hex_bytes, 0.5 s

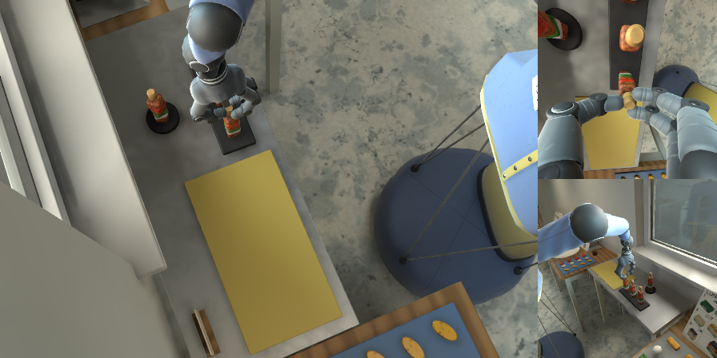R -84 1203 502, 11 99 -4, 93 -9 37, 7, tips 0 -16 158, 15 16 160, -15 11 159. Base. Camera 1342, 0 96 28, 100 0 0

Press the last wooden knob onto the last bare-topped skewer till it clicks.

7FF8057F8800800800EF980072F86280091E8B380089183D800800800
